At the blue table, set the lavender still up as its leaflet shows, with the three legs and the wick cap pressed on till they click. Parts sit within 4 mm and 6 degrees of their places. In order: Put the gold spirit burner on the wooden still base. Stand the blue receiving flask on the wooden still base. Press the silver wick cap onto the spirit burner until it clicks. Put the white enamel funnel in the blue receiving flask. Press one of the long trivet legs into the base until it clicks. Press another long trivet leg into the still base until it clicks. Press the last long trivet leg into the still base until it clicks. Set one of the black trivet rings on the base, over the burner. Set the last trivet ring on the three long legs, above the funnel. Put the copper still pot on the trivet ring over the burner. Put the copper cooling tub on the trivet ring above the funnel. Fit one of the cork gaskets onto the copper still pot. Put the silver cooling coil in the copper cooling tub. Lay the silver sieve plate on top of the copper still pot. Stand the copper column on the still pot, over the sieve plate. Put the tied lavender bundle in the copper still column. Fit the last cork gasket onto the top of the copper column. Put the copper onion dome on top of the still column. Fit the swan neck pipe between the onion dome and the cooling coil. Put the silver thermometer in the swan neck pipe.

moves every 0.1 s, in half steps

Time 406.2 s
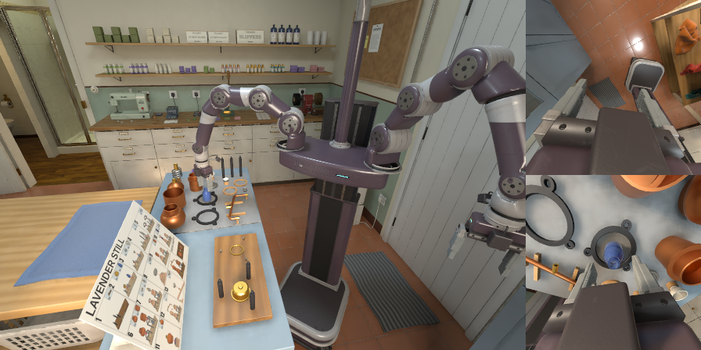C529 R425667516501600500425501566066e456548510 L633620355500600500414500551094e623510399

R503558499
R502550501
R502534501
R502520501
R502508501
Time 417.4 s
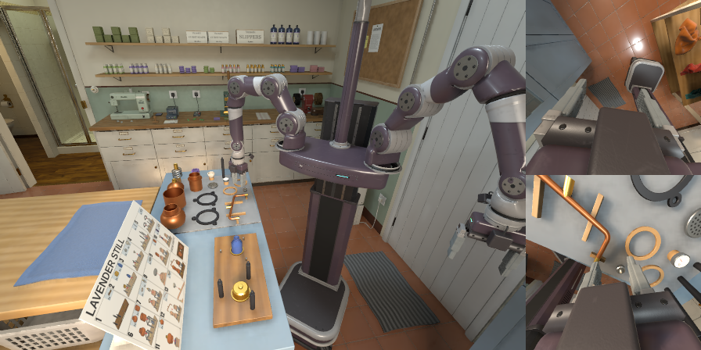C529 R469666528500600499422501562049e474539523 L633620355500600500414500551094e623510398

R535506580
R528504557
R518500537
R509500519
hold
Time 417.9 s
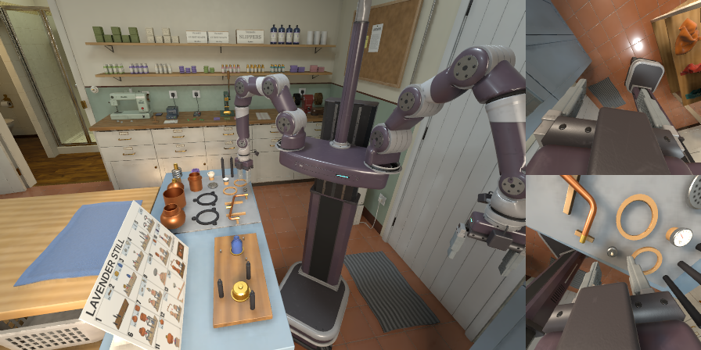C529 R474667539500600500422500562049e480540534 L634620355500600500414500551094e623510398

hold
hold
R500498500
R500500500
R501510498
R503524499
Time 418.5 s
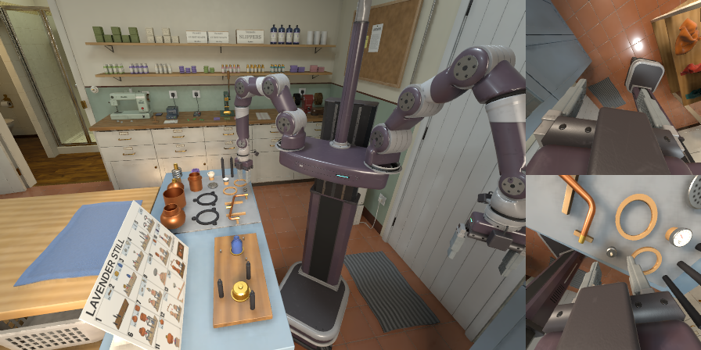C529 R474667539500600500422500562049e481541534 L634620355500600500414500551094e623510398

R503542499
R501554498
R501554498
R501546498
R500532500
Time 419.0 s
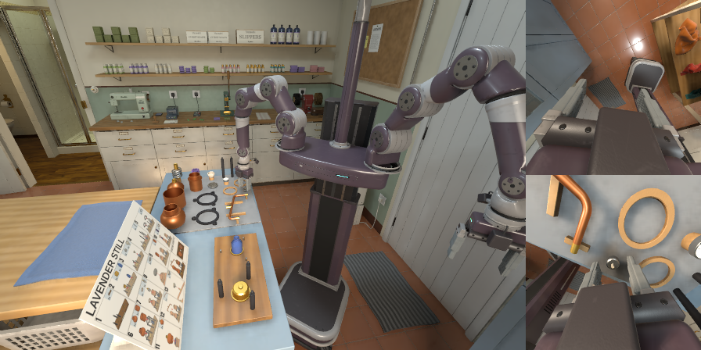C529 R474680539501600500422501562049e481554534 L633620355500600500414500551094e623510398

R500518500
hold
hold
hold
R502500501
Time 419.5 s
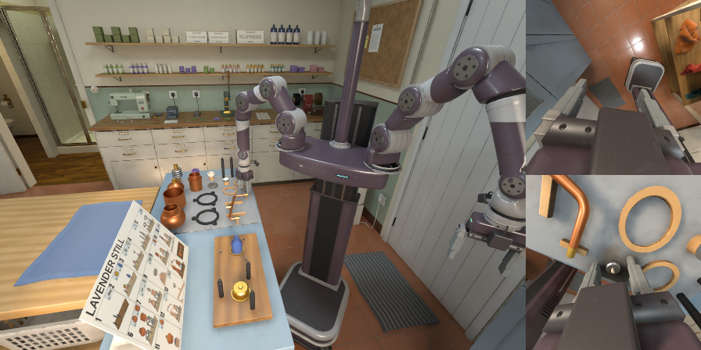C529 R474683539500600500422500562049e481556533 L634620355500600500414500551094e623510398

R502500501500500500460
R500500500500500500460
R500500500500500500469
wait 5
R501498498
hold
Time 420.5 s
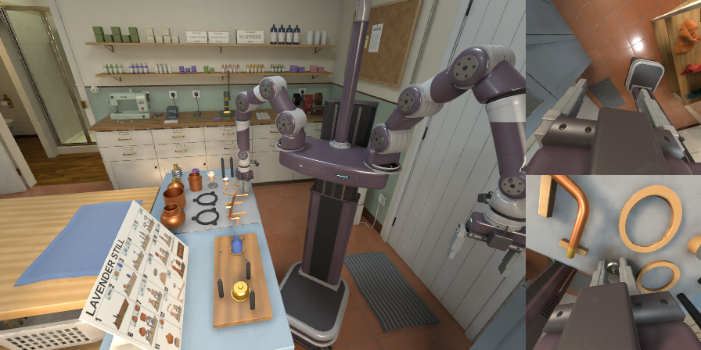C529 R474683539500600500422500562024e481557533 L634620355500600500414500551094e623510398

hold
hold
R500484500
R499468497
R491456489
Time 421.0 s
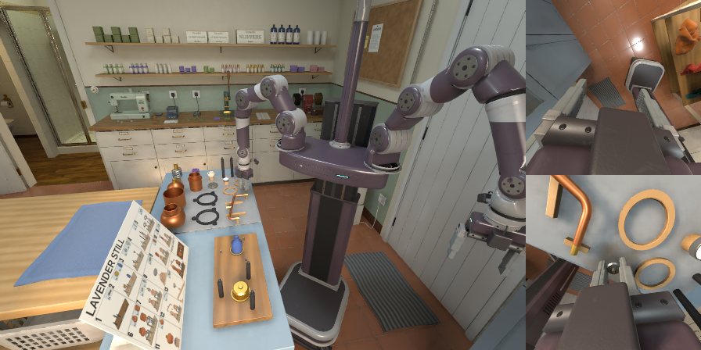C529 R474678538500600500422500562024e481553533 L633620355500600500414500551094e623510398

R481456473500498500500
R464466449500496500500
R450480427498494499500
R446486412497494501500
R447490403497494501500
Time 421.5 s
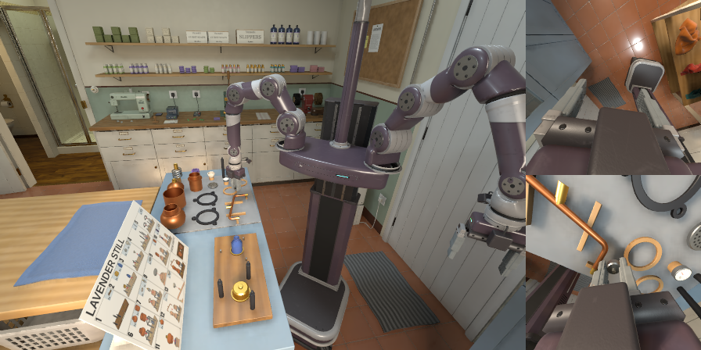C529 R464672524500600501420500560024e473546520 L633620355500600500414500551094e623510398

R450490398497494501500
R457490396498494499500
R464490394497494501500
R469490394497494501500
R474490391497494501500
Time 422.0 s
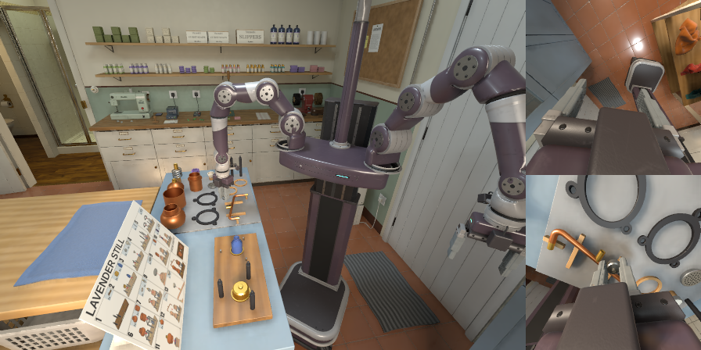C529 R452669498500600501417499555024e462543497 L633620355500600500414500551094e623510398

R478492390498494499500
R482492390498494499500e469492404 Le499500502
R489492389497494501500
R495492389497494501500
R501492389497494501500
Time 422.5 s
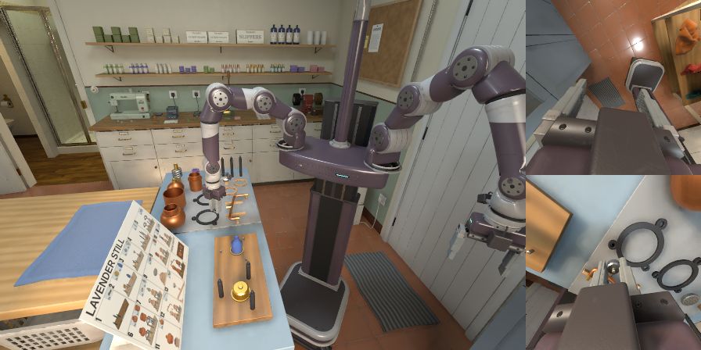C529 R447666466500600501414499551024e459541473 L633620355500600500414500551094e623510399

R506490389498494499500
R506490387
R509490385498496499500
R513490387498494499500
R518488388498494499500
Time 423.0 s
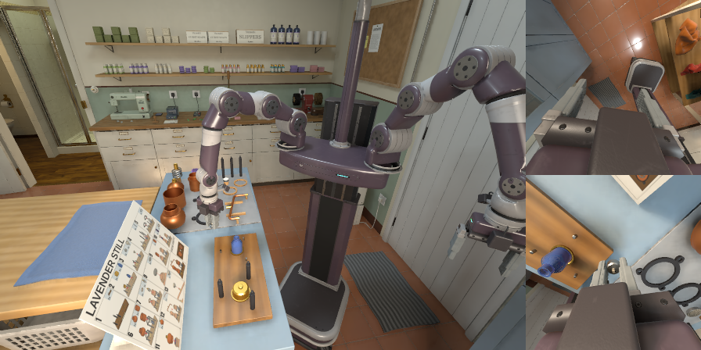C529 R449663437500600501412499547024e468541453 L633620355500600500414500551094e623510399

R524490390498496499500
R528490391498496499500
R532490393498494499500
R538490394498494499500
R541490396498496499500
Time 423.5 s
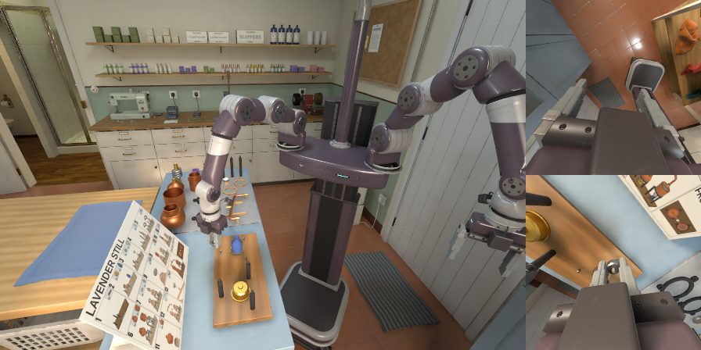C529 R457661409500600501410499543024e479544438 L634620355500600500414500551094e623509399

R545490397498496499500
R551490399498494499500
R556490402498494499500
R559490405498496499500
R560492410498496499500
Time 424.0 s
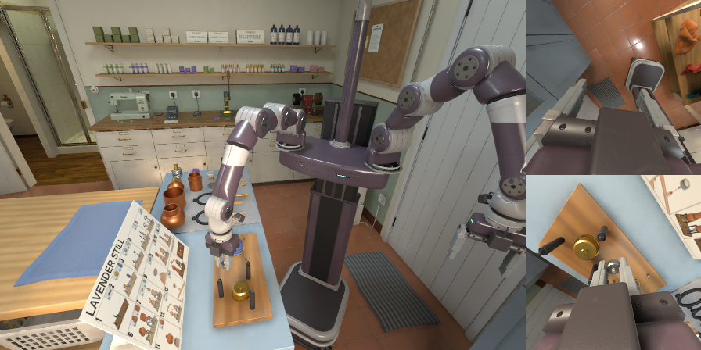C529 R470659384500600501408499539024e491551427 L634620355500600500414500551094e623509399

R561500419498496499500
R551520437498496499500
R537538457
R519542479498498499500
R506532494
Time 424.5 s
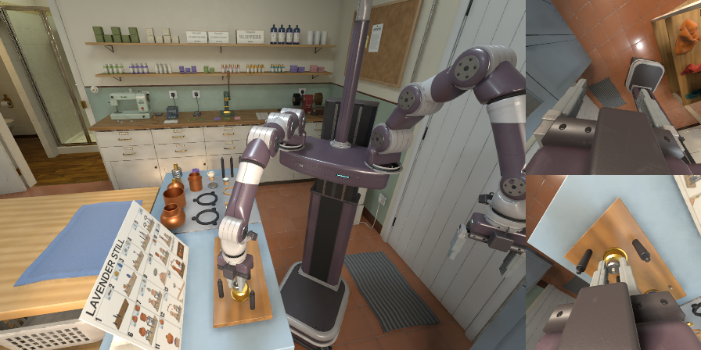C529 R480666371500600501407500537024e499564421 L634621355500600501414500551094e623509399

R501516503
R499504502
hold
hold
hold
hold
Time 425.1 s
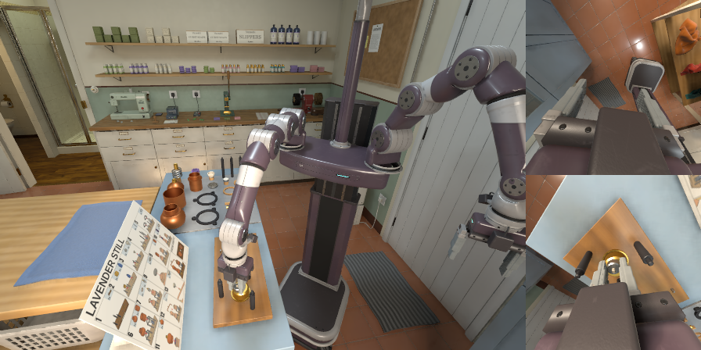C529 R480667371500600500407500537024e499566420 L634621355500600501414500551094e623509399

R498498506
hold
hold
hold
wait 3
R503500516
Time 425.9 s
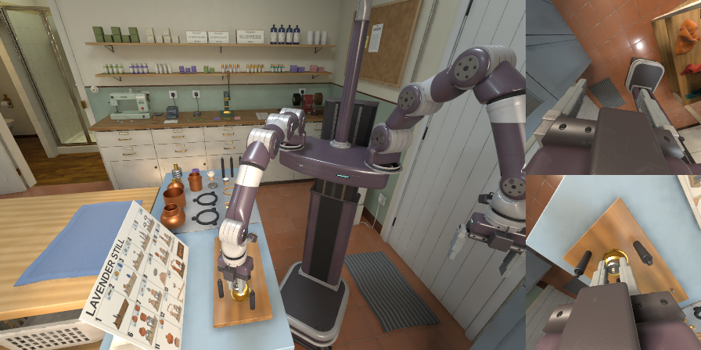C529 R480667371500600500407500537024e499565421 L634621355500600501414500551094e623509399

R509504526
R511510526
R508514521
R504518514
R500518506
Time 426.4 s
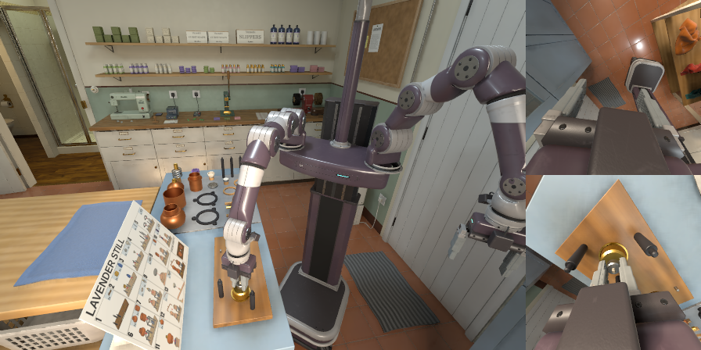C529 R482671376500600501407500537024e499563421 L634620355500600501414500551094e623509399

R499518504
R499516502
R499516502
R499520504
R499522504
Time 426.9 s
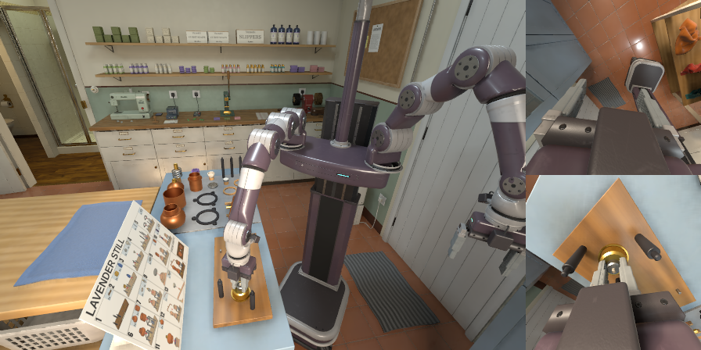C529 R482673376500600500407500537024e499566421 L634620355500600500414500551094e623510399

hold
hold
hold
R501510504
R501504504
R501498504
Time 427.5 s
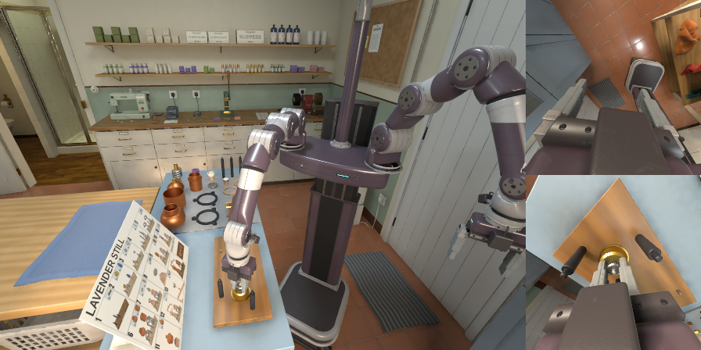C529 R482673376500600500407500537024e499566421 L634621355500600501414500551094e623510399

R501494504
R501492504
hold
hold
hold
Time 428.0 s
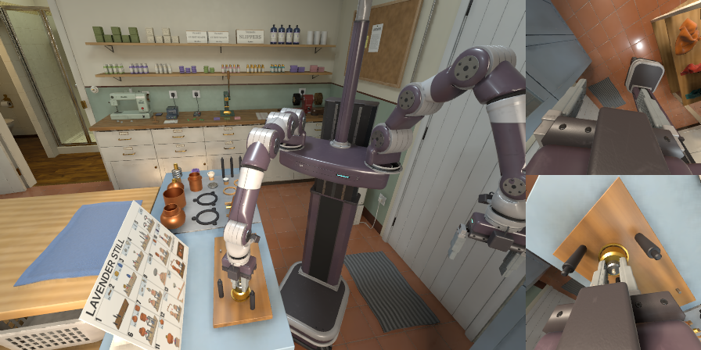C529 R482672376500600500407500537024e499565421 L634620355500600500414500551094e623509399

hold
R499502502
R499504502500500500514
hold
hold
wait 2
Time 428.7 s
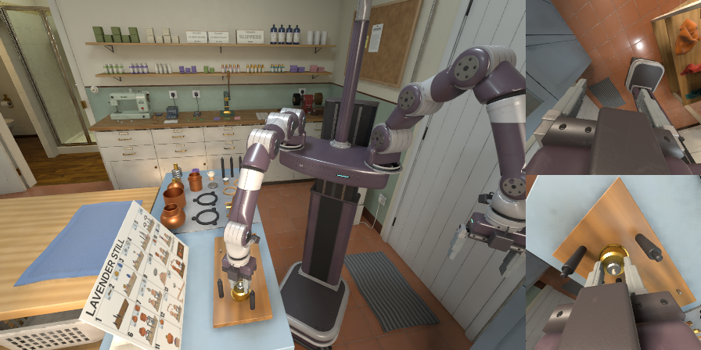C529 R482673376500600501407500537038e499566421 L634620355500600501414500551094e623509399

hold
R499484502
R499466504
R494450511
R488446524
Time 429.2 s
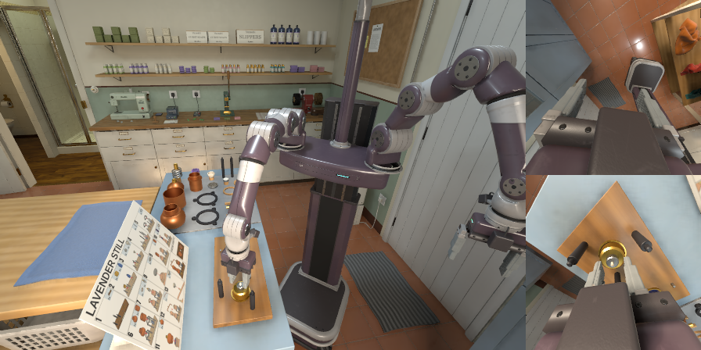C529 R481666377500600500407500537038e499560421 L634621355500600501414500551094e623509399

R473458546500502500500
R459474571500504500500
R449486589
R446492598502504501503
R447496603503504499500
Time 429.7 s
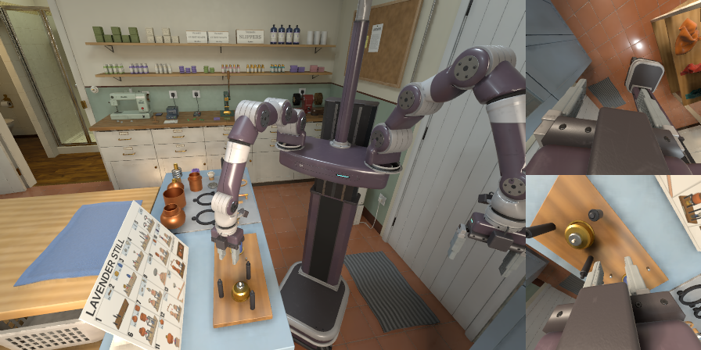C529 R470661397500600500408500539041e491546429 L634620355500600501414500551094e623509399

R447496603501504498500
R448496605500504500500
R448496605502504501506
R450498606502504501500
R452496606502504501504
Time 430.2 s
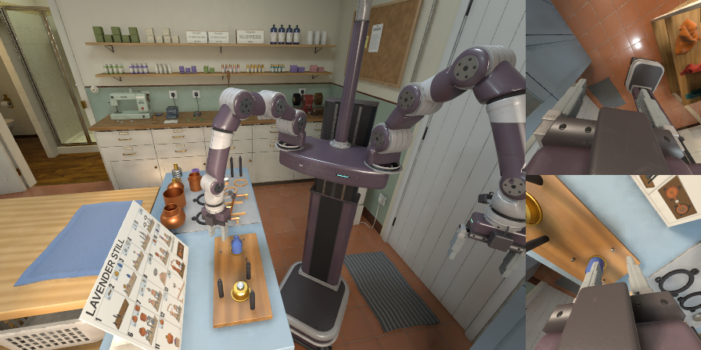C529 R457660423500600500409501542051e478540442 L634620355500600501414500551094e623510399

R454496607502504501500
R456496608502504501503
R457498608502504501500
R457498608502504501503
R459496609502504501500
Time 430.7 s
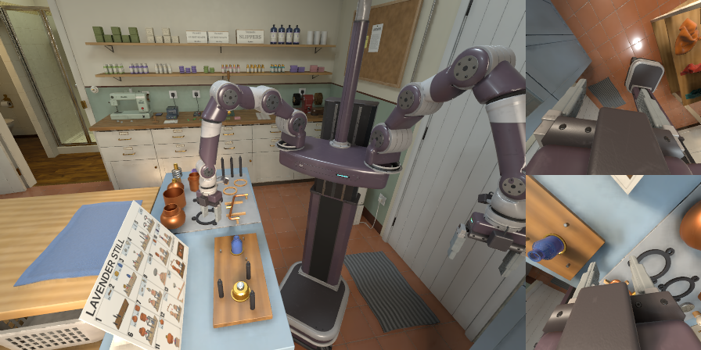C529 R446659450501600500411501546057e467537460 L633620355500600501414500551094e623510399

R461496611502504501504
R463496612
R463496610499504502503
R465496611
R467498611502504501500
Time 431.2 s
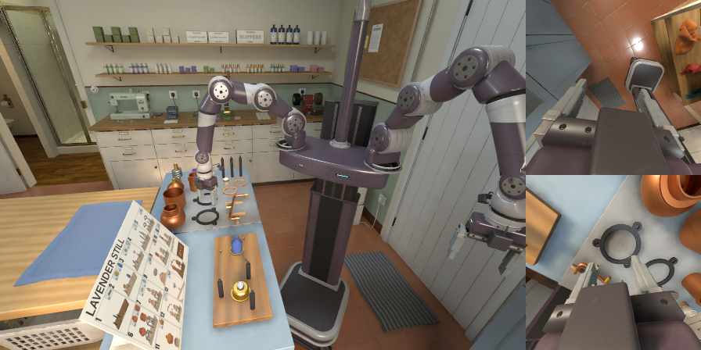C529 R436658478500600499412501548064e460536481 L633620355500600501414500551094e623510399

R471498612
R471496612502504501500
R473496613502504501500
R473496613502504501503
R477496614502504501500
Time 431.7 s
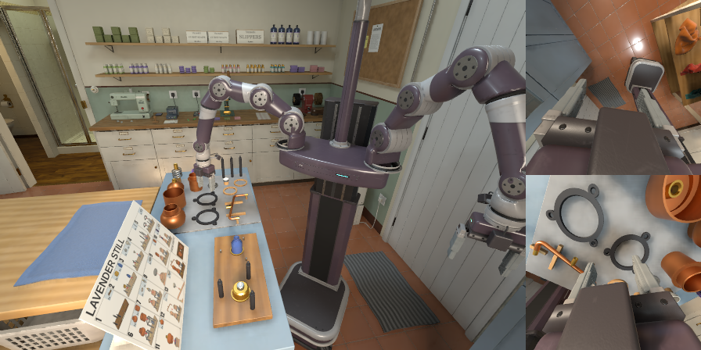C529 R429658507500600499414501551067e458537502 L633620355500600500414500551094e623510399

R478496615502504501500
R478496615502504501500
R480496615502504501500
R482496616502504501500
R483496614502504501500
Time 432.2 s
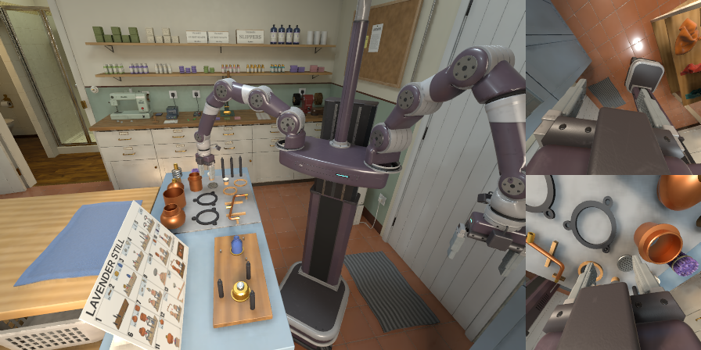C529 R423657536500600499416501554067e459542521 L633620355500600500414500551094e623510399

R485496615502504501500
R487496615502504501500
R489496614502504501500
R490496610502504501500
R494502592
